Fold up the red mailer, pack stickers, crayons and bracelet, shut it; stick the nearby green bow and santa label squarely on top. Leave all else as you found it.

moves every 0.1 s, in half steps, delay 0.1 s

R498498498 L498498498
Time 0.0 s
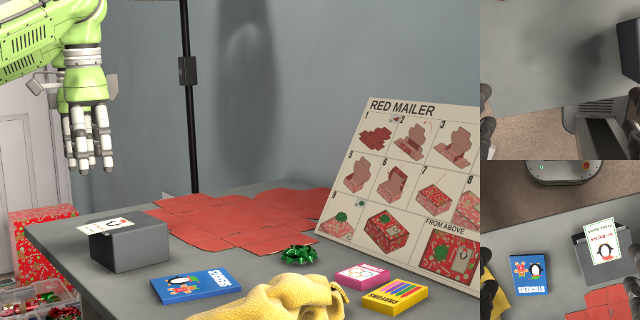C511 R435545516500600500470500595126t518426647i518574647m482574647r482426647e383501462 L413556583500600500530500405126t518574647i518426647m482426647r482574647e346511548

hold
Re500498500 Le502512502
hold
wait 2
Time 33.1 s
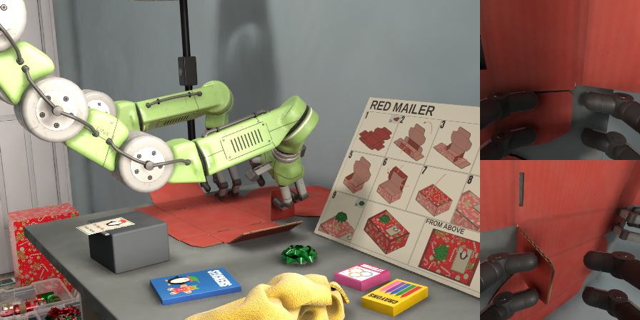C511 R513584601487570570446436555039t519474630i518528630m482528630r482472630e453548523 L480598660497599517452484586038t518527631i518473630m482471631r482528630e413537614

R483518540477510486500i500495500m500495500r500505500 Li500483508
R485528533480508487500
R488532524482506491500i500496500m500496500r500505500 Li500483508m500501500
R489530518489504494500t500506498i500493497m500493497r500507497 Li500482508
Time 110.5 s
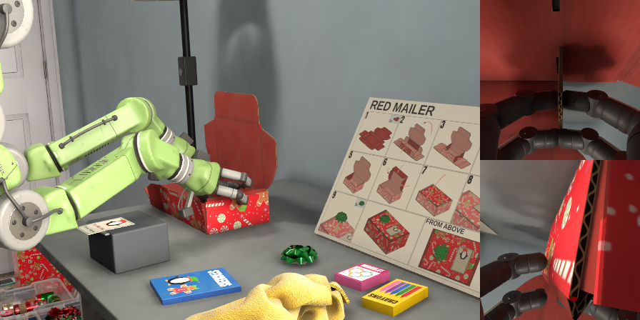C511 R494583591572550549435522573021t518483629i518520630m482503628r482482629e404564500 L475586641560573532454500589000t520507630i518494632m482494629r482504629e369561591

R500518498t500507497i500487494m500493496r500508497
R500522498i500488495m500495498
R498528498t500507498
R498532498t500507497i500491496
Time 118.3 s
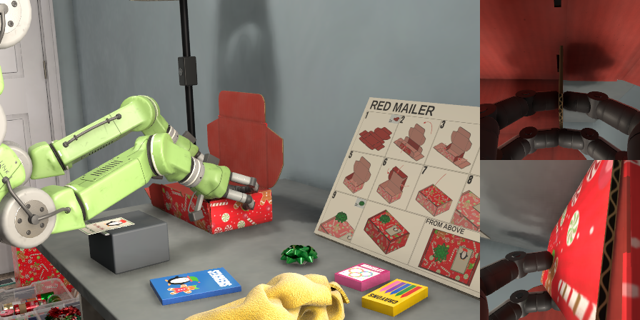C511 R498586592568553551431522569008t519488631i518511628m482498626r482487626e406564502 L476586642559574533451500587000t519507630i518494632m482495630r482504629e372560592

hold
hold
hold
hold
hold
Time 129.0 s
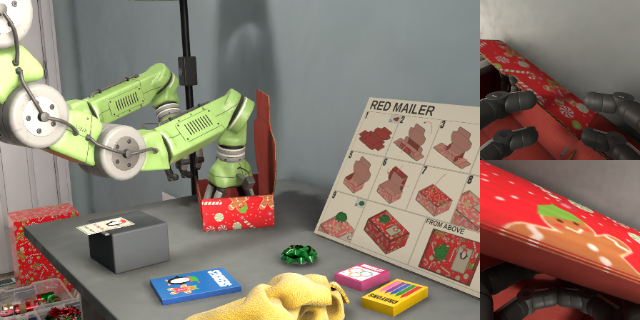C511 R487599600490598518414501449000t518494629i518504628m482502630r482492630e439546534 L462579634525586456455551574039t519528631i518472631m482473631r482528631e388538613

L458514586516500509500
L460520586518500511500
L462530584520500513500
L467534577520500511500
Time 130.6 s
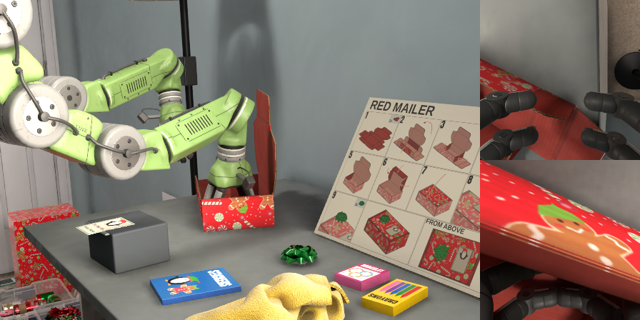C511 R487599600490598518414501449000t518494629i518505628m482502630r482492630e439546535 L459575653512593465465537586039t519528631i518472631m482473631r482528631e395528623

R493514497 L564494434485532495500
L563496430485528495500
L559504429487520494500
R493512497 L548516437489510496500
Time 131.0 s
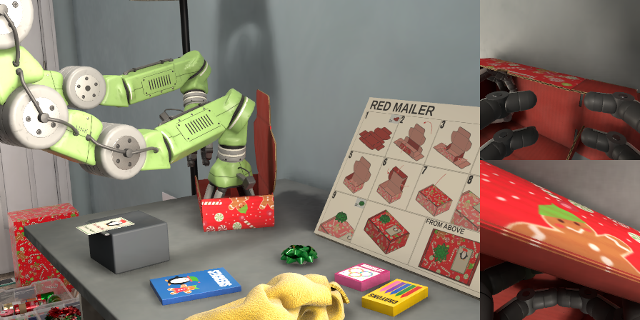C511 R487599600490598518414501449000t518494629i518505629m482502630r482492630e439545534 L472574639505588452486548587039t519528631i518472631m482473631r482528631e407523623

L536532449493504497500
R493510497 L517540471
R495510497 L504542489
R495508497e502510500 L496544499500498498500e498512500
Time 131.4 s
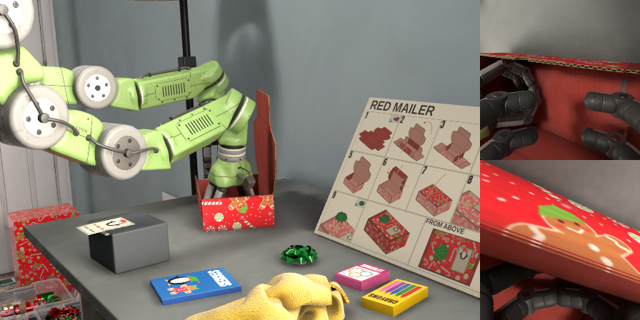C511 R487599600490598518414500449000t518494629i518505629m482502630r482492630e439545534 L480580628503585447492553585039t519528631i518472631m482473631r482528631e412524621

L494542501
L488528500
L484508499
L479500494500496500500
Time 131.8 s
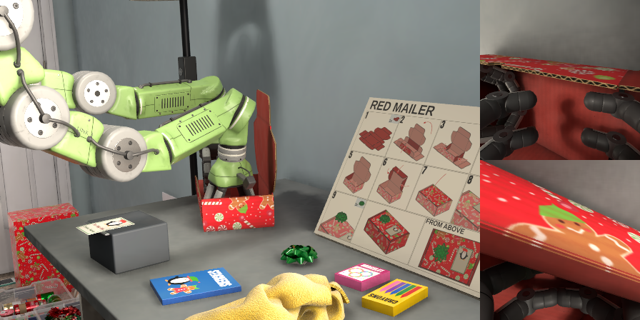C511 R487599600490598518414500449000t518494629i518505629m482502630r482492630e439546534 L479588628504585447492553584039t519528631i518472631m482473631r482528631e412527620

Re500500500 L476498492500490500500e472538489
L474500490500484500500
L469500487500480500500
L469500485498478500500
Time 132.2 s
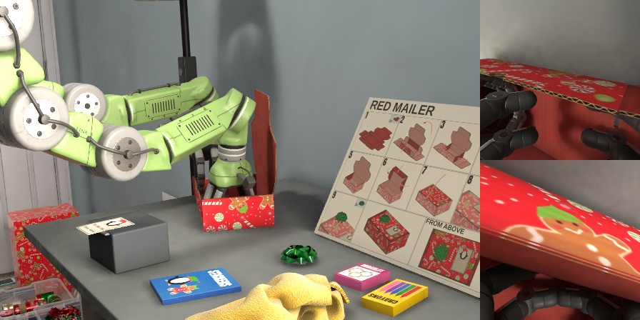C511 R487599600489598518414500449000t518495629i518505629m482502630r482492630e439546534 L475588627508585448487553584039t519528631i518472631m482473631r482528631e405534618

L471500483498476502500
L473500482498476502500
L474500480500476500500t499500500
L477500482500478500500
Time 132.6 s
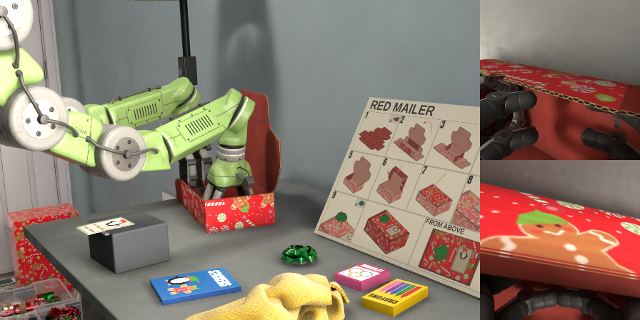C511 R486599600489598518414500449000t518495629i518505629m482502630r482492630e439546534 L469588624516585450473553580040t519528631i518472631m482473631r482528631e395540612

L480502481498480500500
L483502483498482500500
R500506498 L485500484498484500500
R498498498 L497492494500490500500
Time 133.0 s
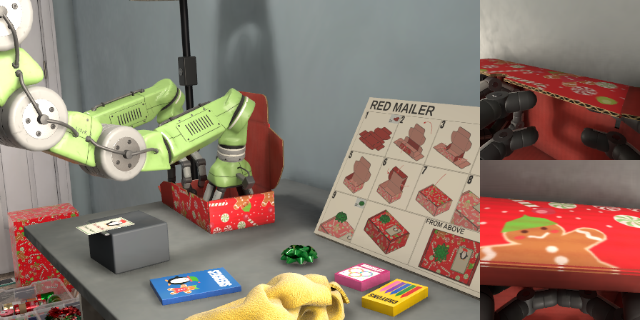C511 R486599600489598518414500449000t518495629i518505629m482502630r482492630e439546534 L465588621524585453461553575040t518528631i518472631m482473631r482528631e387544607

R500490498500500500500 L511480504500496500500
R502488502498502490500t500503498i500494497m500496496r500507496 L511450506t501500500
R507488505497502480500t500498499i500501499m500504499r500501499 L496428501
R507492505493502473500t500494500i500506500m500508500r500497500 L462436501
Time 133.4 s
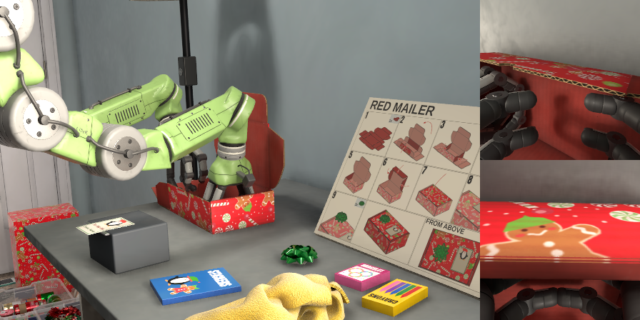C511 R487598600492598517414502449000t518494631i518505630m482503630r482492630e438546535 L466583621526585454458553573040t518528631i518472631m482473631r482528631e387543607

R507496507493504471500i500506500m500508501 L431464502
R507508505494504477500e487506504 L414486505e448506483
R502518502498502486500r500498500 L410498510
R500522498499500492500 L413512513
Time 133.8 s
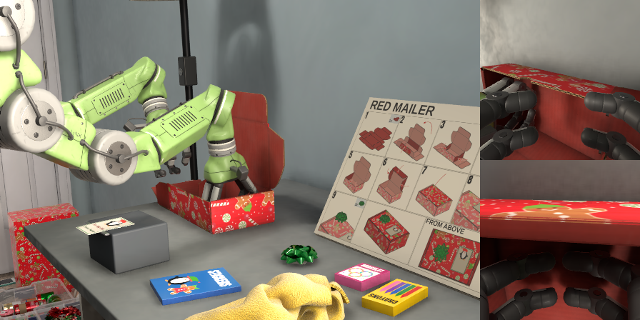C511 R489597601510599513414515451007t518489631i518511630m482511630r482489630e434548535 L455574621527585454458553574040t519528631i518472631m482473631r482528631e379540604

R495520497i500501500e495508497 L422522516e454490482
R495524495e495514497 L449534511e472490489
R493530493i500502502e497512496 L479544506e489506496
R493536493i500503503e492518491 L498550502e500510500
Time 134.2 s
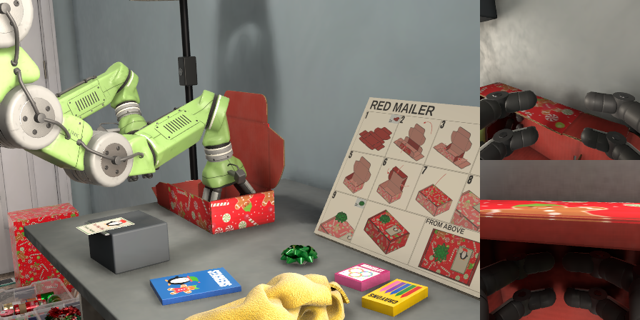C511 R489600601514598512415518451006t518488631i518510628m482511630r482488630e433549535 L439577624527585454458553573040t519528631i518472631m482473631r482528631e369540600

R493542493i500504504 L507544505500500502500
Ri500505505 L504530501
Ri500506506m500504503
R495542493i500507507m500505504e490514488 Le500516500
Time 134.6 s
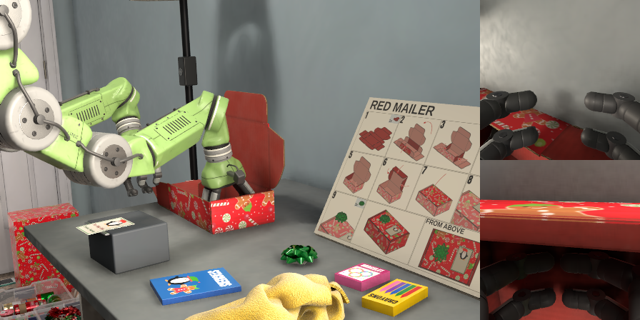C511 R489600601513598512415517450004t518488630i518508627m482509628r482488630e433549535 L439586625526585453458553573040t519528631i518472631m482473631r482528631e370542600

Ri500508507m500506504
Ri500508508m500506505
Ri500509509m500507505
Ri500510509
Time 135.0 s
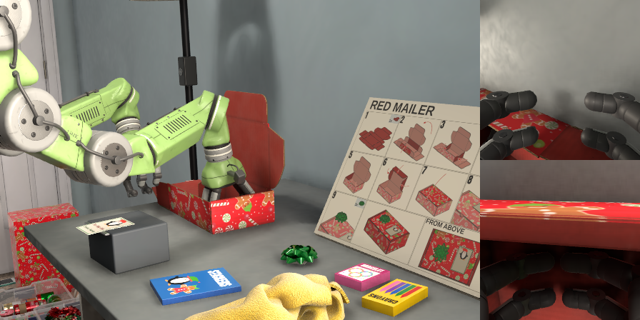C511 R489600601513599511415517450004t518488630i518508628m482509629r482488630e433549535 L439586625526585454458553573040t519528631i518472631m482473631r482528631e370544600

Ri500511509m500508505
L504502501
Ri500512509m500509505 L505504503
Ri500513510m500509506
Ri500514510m500510506 L504502501
Rm500510506
Ri500515510m500510506
R493544493i500515511m500511506 L509500505
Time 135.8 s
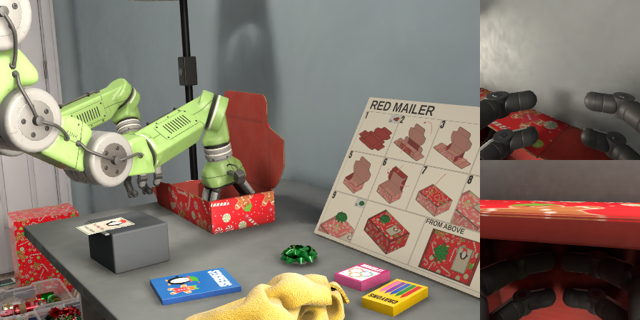C511 R489600601513598511415517450005t518488630i518509629m482510629r482488630e433549535 L439586625526585454458553573040t519528631i518472631m482473631r482528631e370544600

Ri500516511 L518500511500502500500
Rm500512506 L525500518500504500500
Ri500517511 L528502520
Ri500518512m500512507 L528502520500502500500
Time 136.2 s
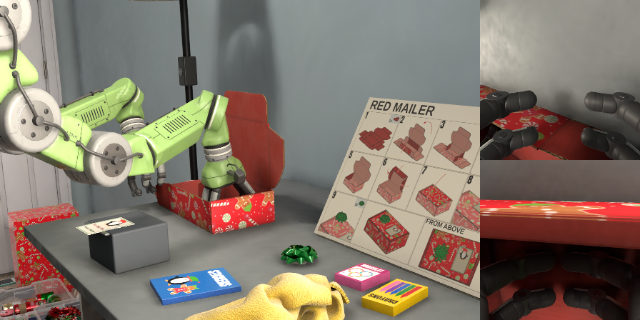C511 R489599601514598511415518451005t518488631i518509629m482510630r482488630e433549535 L442586627525585453459553574040t519528631i518472631m482473631r482528631e372544603

Rm500512507 L526502520500504500500
Ri500518512 L530500519
Rm500512507 L537500514
Ri500520511m500513507 L544500509m500499500
